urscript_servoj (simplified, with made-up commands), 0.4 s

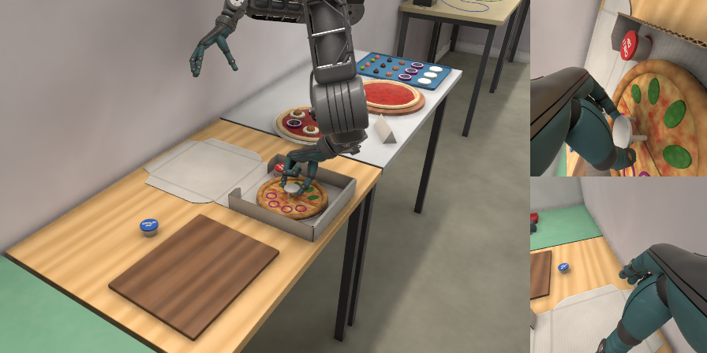R joints -36 13 1 134 51 -66 -8, 282 -123 276, -20 54 -82, 93 36 2, 96, tips 15 -12 123, 21 106 124, 4 106 125, -13 107 122. L joints -10 39 -96 96 -66 -77 72, 59 157 42, 37 42 -83, -77 64 -2, 25, tips 15 -18 124, 15 -73 126, 7 -44 67, -10 -42 60. Torso joints 611. Base. Camera 130 1260 811, 0 -83 -55, -100 0 0
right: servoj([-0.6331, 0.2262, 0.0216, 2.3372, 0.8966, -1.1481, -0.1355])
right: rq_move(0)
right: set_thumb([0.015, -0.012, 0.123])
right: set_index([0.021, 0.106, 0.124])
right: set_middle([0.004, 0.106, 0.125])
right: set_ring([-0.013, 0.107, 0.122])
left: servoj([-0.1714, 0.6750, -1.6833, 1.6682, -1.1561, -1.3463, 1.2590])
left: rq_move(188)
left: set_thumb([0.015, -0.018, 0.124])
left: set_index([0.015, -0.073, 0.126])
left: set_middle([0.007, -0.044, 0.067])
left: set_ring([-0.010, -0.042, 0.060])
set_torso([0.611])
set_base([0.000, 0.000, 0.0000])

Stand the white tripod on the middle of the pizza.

left: servoj([-0.1707, 0.6709, -1.6803, 1.6558, -1.1544, -1.3386, 1.2661])
left: rq_move(227)
left: set_thumb([0.015, -0.024, 0.123])
left: set_index([0.016, -0.067, 0.125])
set_base([0.000, 0.000, 0.0003])
